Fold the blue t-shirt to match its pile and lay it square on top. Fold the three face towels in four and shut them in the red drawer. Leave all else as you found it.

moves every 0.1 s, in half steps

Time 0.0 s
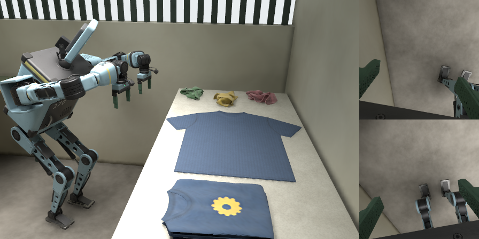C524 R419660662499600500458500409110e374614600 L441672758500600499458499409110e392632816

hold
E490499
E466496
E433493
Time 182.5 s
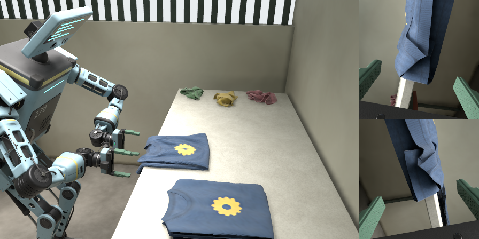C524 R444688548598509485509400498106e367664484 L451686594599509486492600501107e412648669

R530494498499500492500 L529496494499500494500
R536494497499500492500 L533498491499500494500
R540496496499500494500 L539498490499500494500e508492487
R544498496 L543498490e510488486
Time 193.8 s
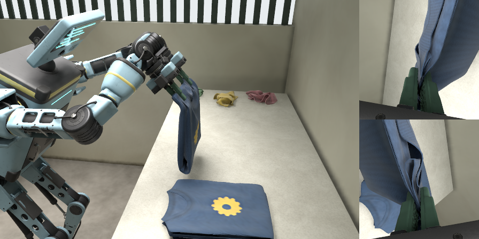C524 R503596506566574490574433489006e424598465 L510595550566574490426567511007e443581622

B529462500
B530462500
B531461500
B531461499
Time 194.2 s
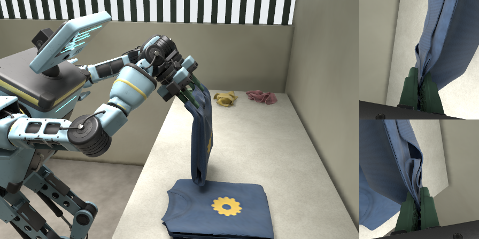C524 R513596487566574490574433489006e434598446 L521595531566574490426567511007e453581604

B530461499
B530461499
B530462500
B529463500
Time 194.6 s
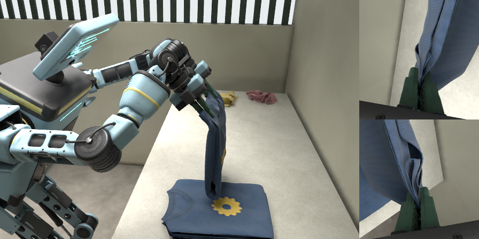C524 R522596470566574490573433489006e445598427 L530595514566574490427567511007e464581585

B528465500
B526466499
B525468499
B524470500
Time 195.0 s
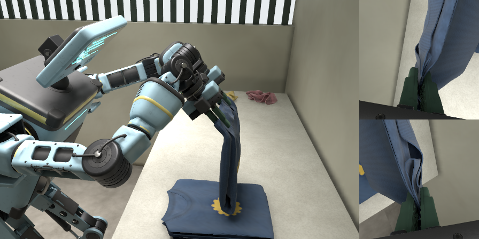C524 R533596451566574490574433488006e454598411 L540595495566574490427567511007e474581568

B522472500
B520474500
B518477499
B515480499
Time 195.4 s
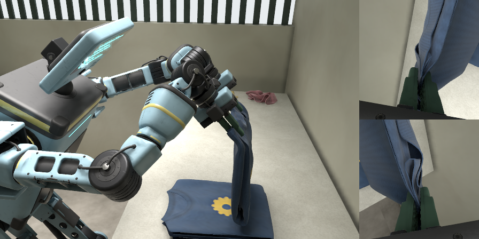C524 R539596439566574490574433488006e461598398 L547595483566574490427567511007e481581555

B513483500
B511486500
B509489500
B506493500
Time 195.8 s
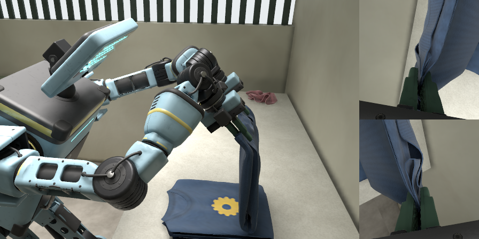C524 R543596433566574490574433488006e465598391 L550595477566574490427567511007e485581548

B503496500
hold
hold
hold
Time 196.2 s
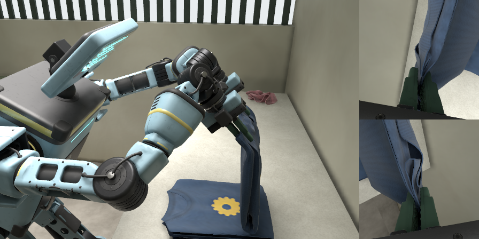C524 R543596433566574490573433488006e465598390 L551595476566574490427567511007e485581547

hold
hold
hold
hold
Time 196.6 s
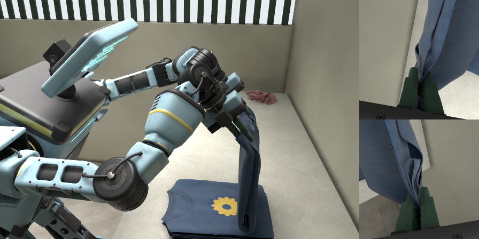C524 R543596432566574489573433488006e465598390 L551595476566574490427567511007e485581547

hold
hold
hold
hold
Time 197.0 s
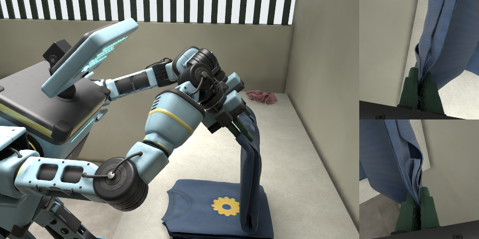C524 R543596432566574490573433488006e465598390 L551595476566574490427567511007e485581547

hold
R512500500 L512500500
R526500500500500498500 L525500502500500498500
R533500501 L531502503
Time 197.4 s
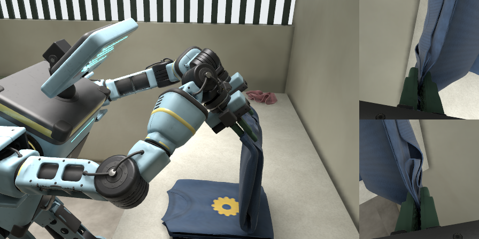C524 R547596432566574489573433488006e466598391 L554595477567574489427568511007e485582546

R533502503500498498500 L533504503502500498500
R533502503 L533504501
R533504501499500496500 L533506501499498496500
R535506501499500496500 L535506501
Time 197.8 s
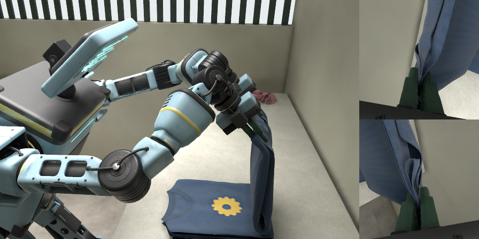C524 R554597433568573490572431489006e467597395 L562596477568572490428569510007e486583543

R535508501499500496500 L535510503499500496500
R534508499499498496500 L532512499501500496500
R532514497499498496500 L530516497501500496500
R530528495499500496500 L530528495
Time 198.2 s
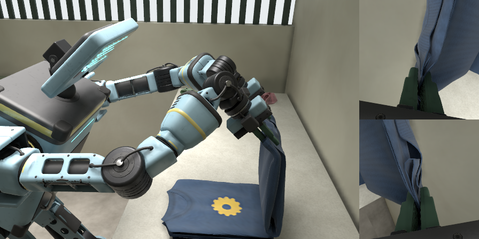C524 R561600433570571490570429490006e468597398 L569600477570571490430571510007e487585540

R528542496499500496500 L528542498500500498500
R518550497 L516550500499500496500
R502550500500500498500 L502552500499500496500
R480550503499500496500 L480550503499500496500e505522530
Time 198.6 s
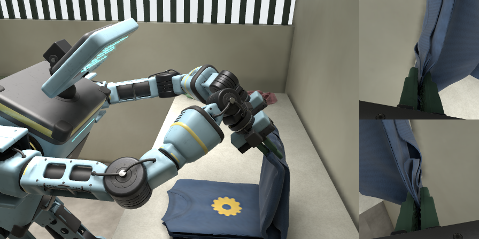C524 R564611433572569490568428490006e468603398 L571611476572569490432572510007e488591541

R464548503499500496500 L464546505499500496500e502518540
R460546504499500496500 L458544506
R462546506 L462546506500500498500
R464542505500500498500 L464542505499500496500
